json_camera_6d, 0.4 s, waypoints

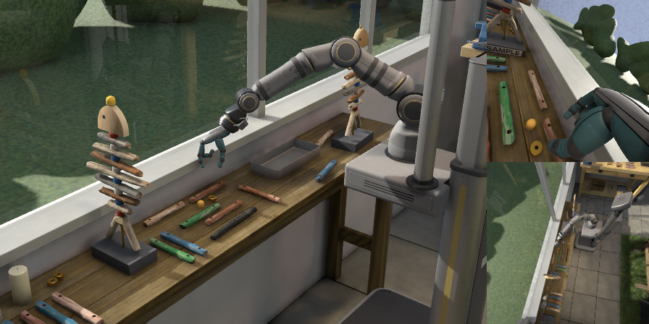R -95 6 1977, 0 99 17, -100 -1 2, 24, tips 13 14 104, 13 65 106, 5 37 62. Base. Camera 957, 0 -91 -42
{"arm": {"position": [-0.095, 0.006, 1.977], "rotation": [-0.024, 0.172, -0.985, -1.000, -0.005, 0.024], "gripper": 0.024, "thumb": [0.013, 0.014, 0.104], "index": [0.013, 0.065, 0.106], "middle": [0.005, 0.037, 0.062]}, "base": [0.000, 0.000, 0.000]}

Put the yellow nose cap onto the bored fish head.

{"arm": {"position": [-0.127, 0.096, 1.977], "rotation": [-0.007, 0.176, -0.984, -1.000, -0.006, 0.007], "gripper": 0.025, "thumb": [0.013, 0.014, 0.104], "index": [0.013, 0.065, 0.106], "middle": [0.005, 0.037, 0.062]}, "base": [0.000, 0.000, 0.000]}
